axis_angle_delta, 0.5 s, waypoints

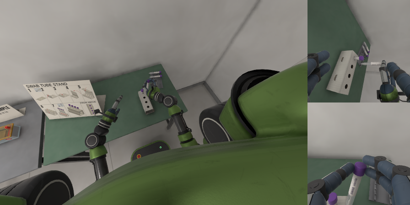R 547 -161 214, 98 -5 -18, -2 -99 15, 14, tips 0 -15 146, 12 15 146, -12 17 147. L 443 75 226, 75 -48 -45, 17 -52 84, 93, tips 0 56 146, 12 -55 146, -12 -54 147. Base. Camera 89 -23 832, 42 -16 -89, -36 -93 0

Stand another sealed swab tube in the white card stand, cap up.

right position: -4.0 5.7 -0.2; rotation: -0.38 -0.42 0.82 27.9; gripper: 0.0; thumb: 0.0 0.3 -0.1; index: 0.0 -0.1 -0.1; middle: 0.0 -0.4 -0.1
left rotation: -0.43 0.90 0.09 0.1; gripper: 9.3; thumb: 0.0 0.1 0.0; index: 0.0 0.0 0.0; middle: 0.0 0.0 0.0
base: 0.0 0.0 0.0
